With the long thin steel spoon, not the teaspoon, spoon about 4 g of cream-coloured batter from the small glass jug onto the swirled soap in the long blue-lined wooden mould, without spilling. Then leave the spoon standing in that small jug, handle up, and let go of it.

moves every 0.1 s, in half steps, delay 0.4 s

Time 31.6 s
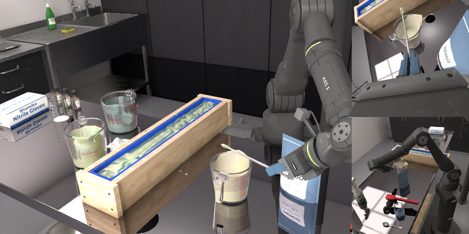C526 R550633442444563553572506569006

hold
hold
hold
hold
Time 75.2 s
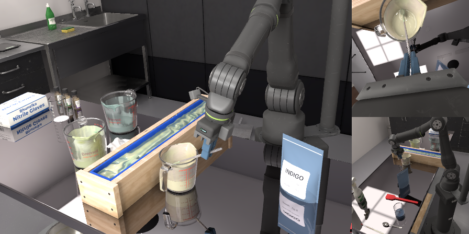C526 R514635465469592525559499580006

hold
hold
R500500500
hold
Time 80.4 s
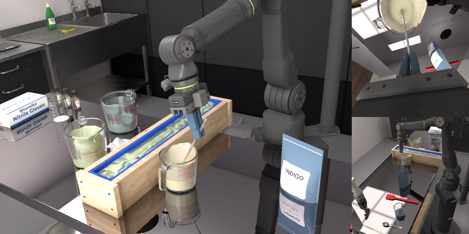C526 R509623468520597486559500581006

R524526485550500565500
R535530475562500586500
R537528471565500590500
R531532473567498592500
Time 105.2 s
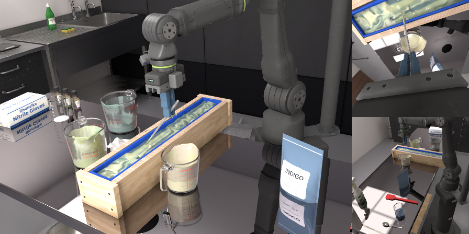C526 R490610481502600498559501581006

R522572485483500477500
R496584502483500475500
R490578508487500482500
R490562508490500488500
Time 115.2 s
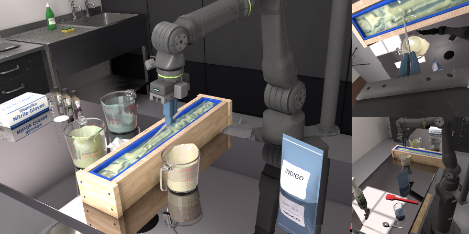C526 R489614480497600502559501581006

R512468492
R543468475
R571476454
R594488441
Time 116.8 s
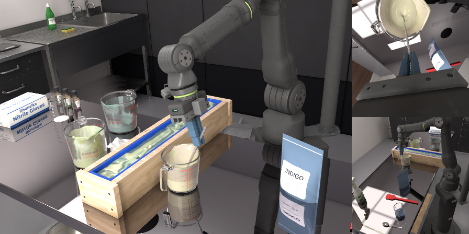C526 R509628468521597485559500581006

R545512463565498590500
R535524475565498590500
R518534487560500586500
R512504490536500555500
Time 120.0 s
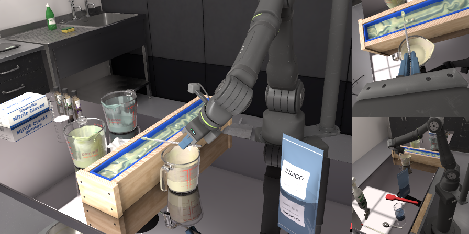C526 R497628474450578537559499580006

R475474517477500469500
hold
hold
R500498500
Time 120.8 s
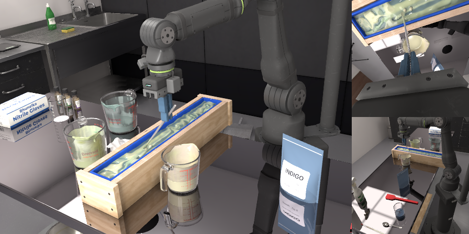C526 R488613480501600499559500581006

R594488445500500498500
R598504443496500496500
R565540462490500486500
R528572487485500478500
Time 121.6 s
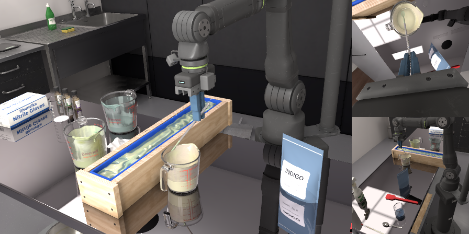C526 R510610467505600496559500581006

R496522502
R500512500504500504500
R508520492527500535500
R521532481548500565500
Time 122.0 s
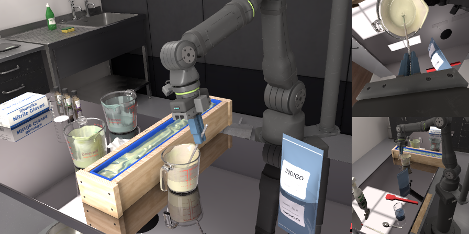C526 R509626468519597486559500581006

R537522469562500584500
R545512465565500590500
R537524473565498592500
R518534485562498588500
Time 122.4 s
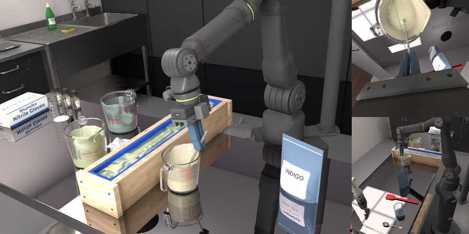C526 R509631468511599493559499581006

R510504490538498555500
R512470492
R508470498
hold
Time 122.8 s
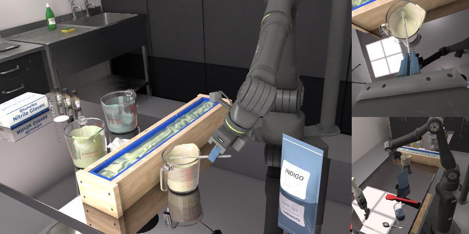C526 R518637462445573541559499581006

hold
hold
hold
hold
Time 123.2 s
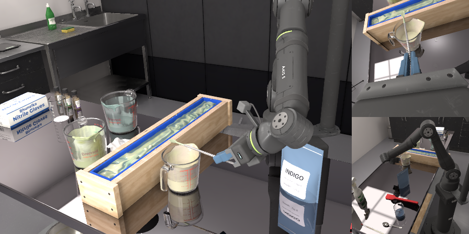C526 R520633461434558548559500581006

R500498500
hold
hold
hold
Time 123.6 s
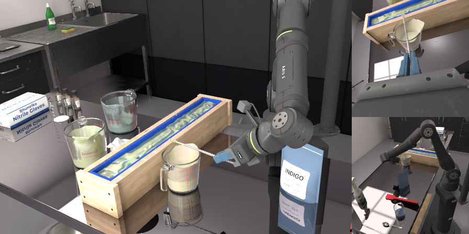C526 R520634461434558548559500581006

hold
hold
hold
hold
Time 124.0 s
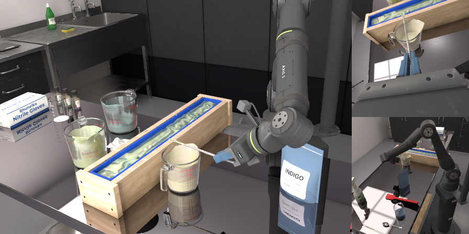C526 R520633461434558548559500581006

R502492500492500492500
R502480498485500482500
R500466500477500469500
R498456500469500457500
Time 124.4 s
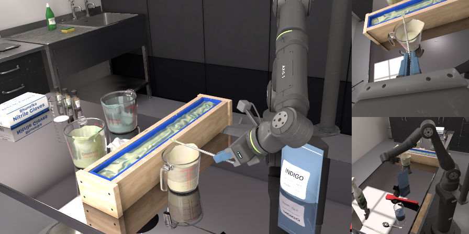C526 R520633461434558548559500581006

R492448506463500451500
R486450510463500449500
R480458515461500447500
R475470517461500447500
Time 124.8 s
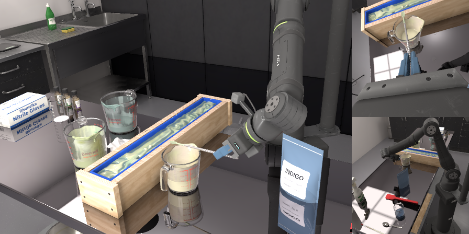C526 R520630460443571542559500581006

R471488521461500449500
R467508523461500449500
R471530519469500459500
R478548513477502469500
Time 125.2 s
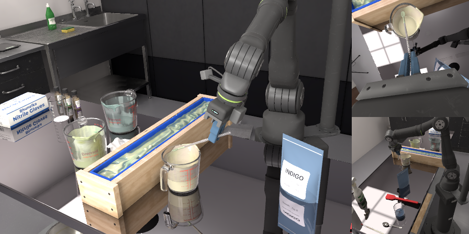C526 R517619462475595518559500581006

R490548510487500482500
R494538506494500490500
R498522502
R500512498504500504500
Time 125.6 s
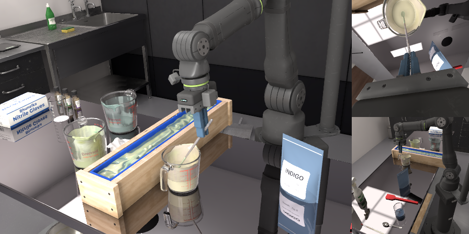C526 R511620467511599492559500581006

R510520492525500535500
R521532481550500565500
R537522469562500584500
R545512465565500590500
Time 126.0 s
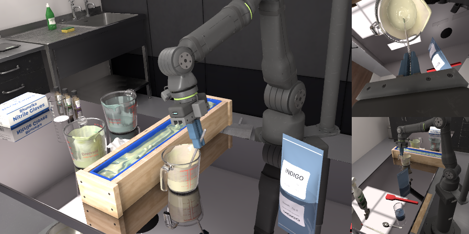C526 R509629468520597485559500581006

R537524473567498592500
R518534485560498586500
R512504490536498555500
R512470492
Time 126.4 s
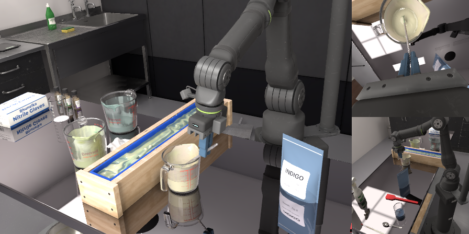C526 R513633465481597516559499580006

R506468498
R502488500500500498500
hold
R500500500
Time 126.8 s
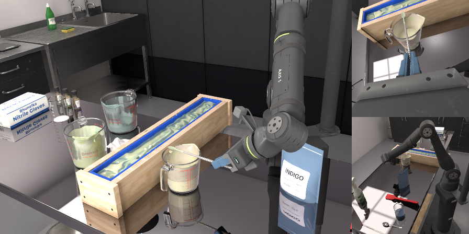C526 R519637461434558548559500581006

hold
hold
hold
hold
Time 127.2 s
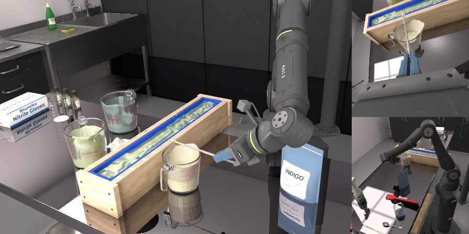C526 R519633461434558548559500581006

hold
hold
hold
hold
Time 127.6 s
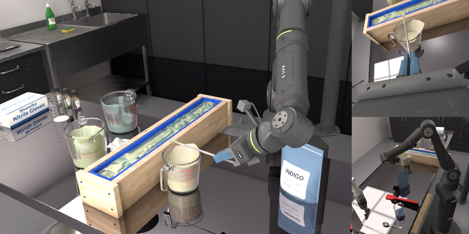C526 R520633460434558548559500581006

hold
hold
hold
hold
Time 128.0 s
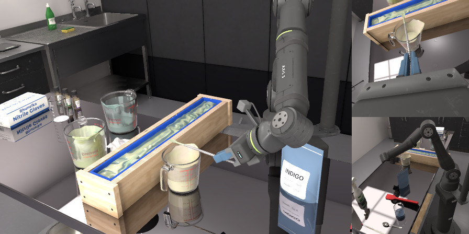C526 R520633460434558548559500581006

hold
hold
hold
hold
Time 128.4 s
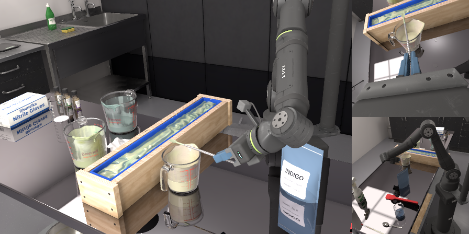C526 R520633460434558548559500581006

hold
hold
hold
hold
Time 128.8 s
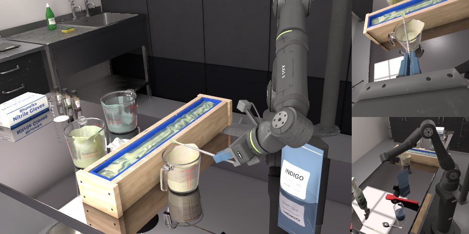C526 R520633460434558548559500581006

hold
hold
hold
R502492498494500492500
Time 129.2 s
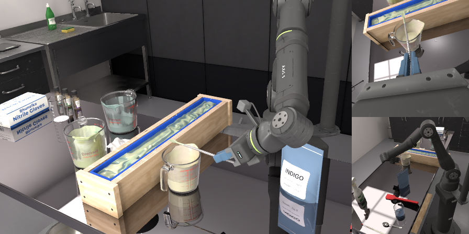C526 R520633460434558548559500581006

R502480498487500482500
R500466500477502469500
R500456502469500459500
R494448506463500453500
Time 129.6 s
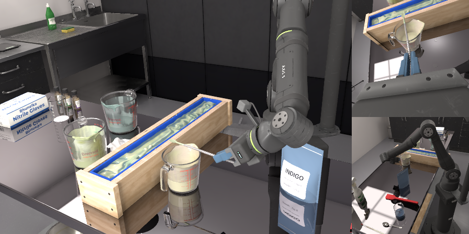C526 R520633460434558548559500581006

R488450510461500449500
R480460515461500447500
R473472519461500447500
R469490521463500449500
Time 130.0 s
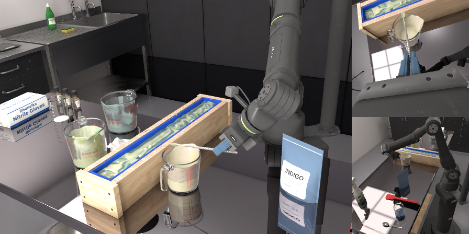C526 R520627460449577538559500581006

R467508523463500451500
R473530519469500461500
R480546515477500469500
R490548508487500482500
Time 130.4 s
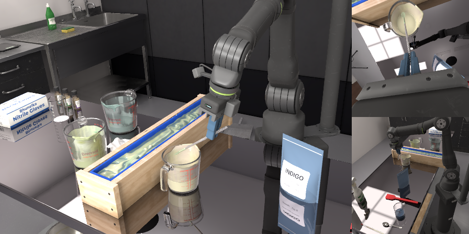C526 R516618463484598512559500581006

R494538504494502492500
R498522502
R500512500504500504500
R510520492527500533500
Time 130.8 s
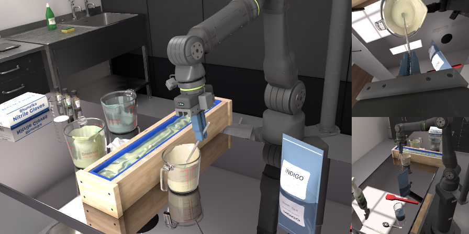C526 R510624468515598489559500581006

R521532481550500563500
R537522467562498584500
R545510465565498590500
R537522473565498592500
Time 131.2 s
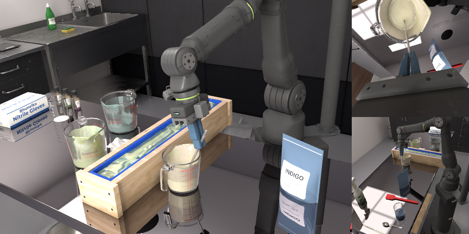C526 R509629468517598487559500581006

R520532485560500584500
R514504490536500555500
R510470494
R506470498
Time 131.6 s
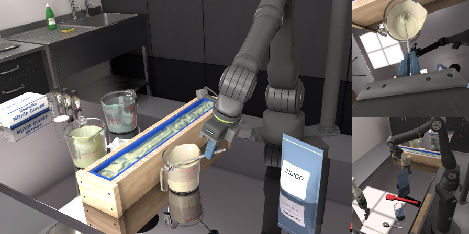C526 R516634463463589529559498581006

hold
hold
hold
R500500500
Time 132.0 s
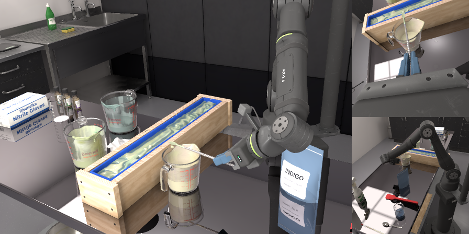C526 R520634461434557549559500581006

hold
hold
hold
hold
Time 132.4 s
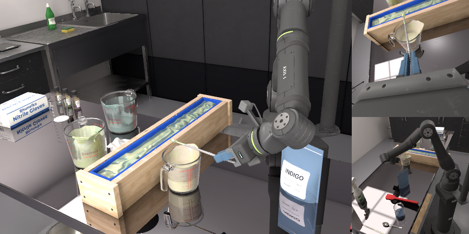C526 R520633460434557549559500580006

hold
hold
hold
hold
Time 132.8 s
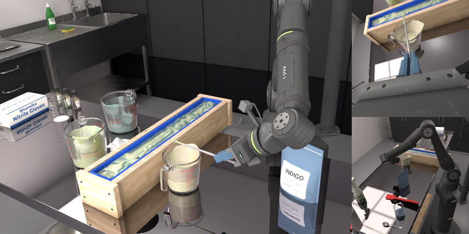C526 R520633460434557549559500580006

hold
hold
hold
hold
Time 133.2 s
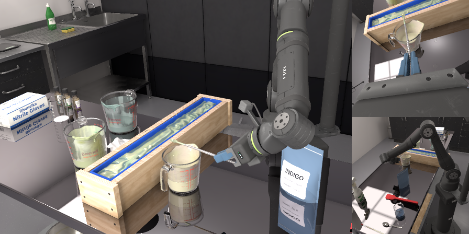C526 R520633460434557549559500580006

hold
hold
R494500504502498502500
R488502508
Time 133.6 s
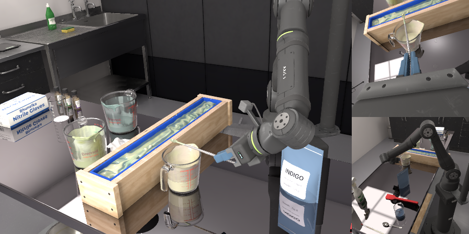C526 R520633460434557549559500580006

R476502513
R463502519
R451502529
R441504534
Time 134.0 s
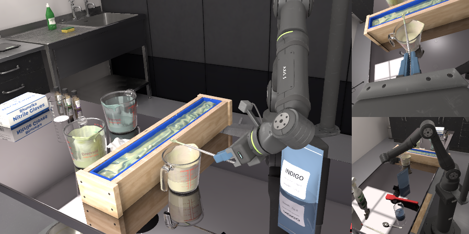C526 R519633461433556549559500581006

R437506536
R443504532498500498500
R453486527488500484500
R467464519475500467500
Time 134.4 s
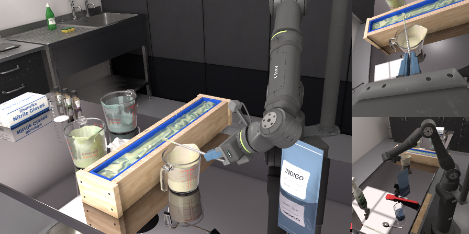C526 R512634465433556549559500581006

R476448515465500453500
R480444513461500447500
R475444519460500443500
R469448521460500445500
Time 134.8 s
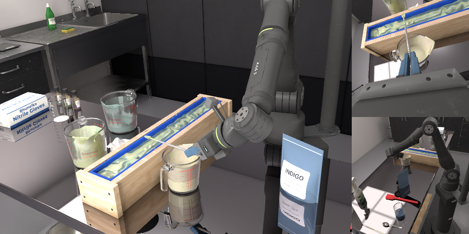C526 R500634472436561547559500581006

R461450527458500445500
R461456527461500451500
R473472517477500469500
R494492504492500490500
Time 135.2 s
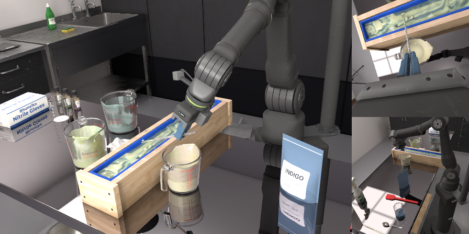C526 R495622475465590526559499581006

hold
R502498500
R504484498502500500500
R514468492
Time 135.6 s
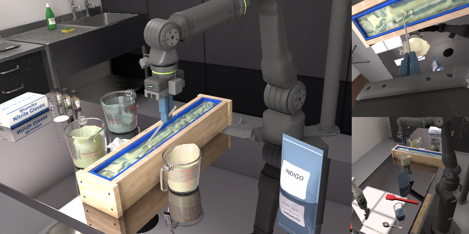C526 R487613480498600501559501581006

R543466473
R573476456
R598490443500500498500
R600504443498500496500
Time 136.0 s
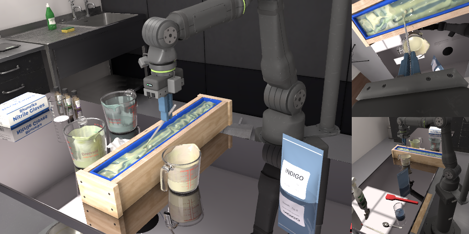C526 R488612480498600501559500581006

R567538462490500488500
R526570487483500477500
R500584502483500475500
R492578508487500480500
